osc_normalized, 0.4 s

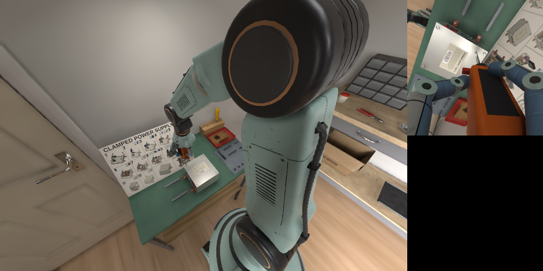R 396 16 247, 6 -3 -100, 100 0 6, 34, tips 0 -15 144, 35 8 145, -16 18 146. Base. Camera 35 165 769, 56 -39 -73, -57 -82 0

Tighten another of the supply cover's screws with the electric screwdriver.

[0.036, 0.004, -0.007, -0.009, -0.070, -0.002, 0.74, 0.000, 0.000, 0.000, 0.000, 0.000, 0.000, 0.000, 0.000, 0.000, 0.000, 0.000, 0.000]
